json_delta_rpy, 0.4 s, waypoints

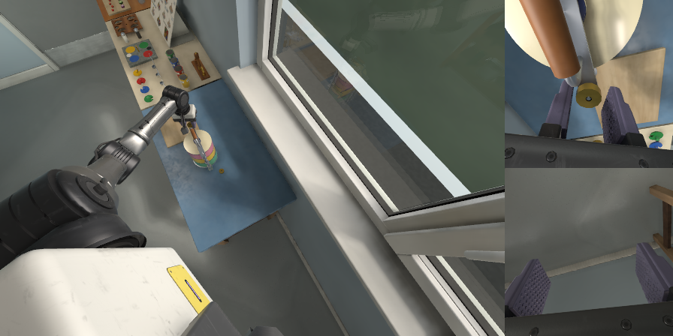R -288 -111 166, 0 0 -100, 42 91 0, 94. L 353 622 210, 0 0 -100, -74 67 0, 33. Base. Head 46 69. Camera 199 40 1002, 25 26 -93, 72 -69 0

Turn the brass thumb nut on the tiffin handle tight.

{"right": {"position": {"x": -0.1, "y": -0.1, "z": -0.1}}, "left": {"position": {"x": -0.7, "y": 0.1, "z": -5.0}, "rotation": {"roll": 0.0, "pitch": 0.0, "yaw": 2.2}, "grip": 0.31}}
